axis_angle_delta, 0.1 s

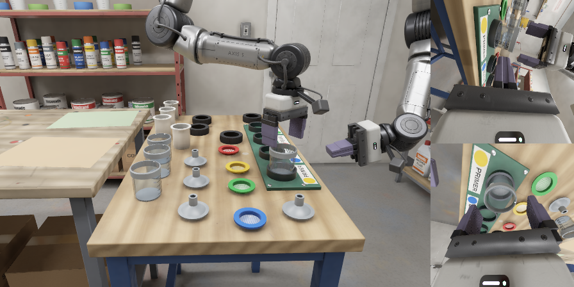R 241 -74 973, 0 -1 -100, 59 -81 1, 86. L 237 55 932, 0 -97 -25, 0 -25 97, 0. Base. Camera 870 -251 1210, -93 2 -37, 2 100 0

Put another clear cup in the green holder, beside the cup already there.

right position: 0.6 -3.0 3.4; rotation: 0.43 0.52 0.74 0.7
left position: 0.0 0.0 0.0; gripper: 0.0
base: 0.0 0.0 0.0
